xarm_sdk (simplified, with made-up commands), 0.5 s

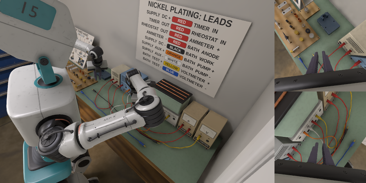R 505 -67 110, 31 -8 -95, -69 -71 -16, 17. L 362 359 107, 6 34 -94, 98 -20 -1, 16. Base. Camera 99 -598 778, 42 66 -63, 87 -49 7
right.set_servo_cartesian([505.4, -66.6, 109.5, -170.3, -16.1, -46.7])
right.set_gripper_position(112)
left.set_servo_cartesian([361.6, 359.0, 106.8, -179.2, -20.1, 77.9])
left.set_gripper_position(110)
base.move(0.0, 0.0, 0.0)

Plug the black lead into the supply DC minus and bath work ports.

right.set_servo_cartesian([505.6, -174.2, 96.4, -177.4, -19.5, -64.2])
left.set_servo_cartesian([333.0, 356.9, 92.3, -179.5, -21.4, 97.8])
base.move(0.1, 0.1, 0.0)
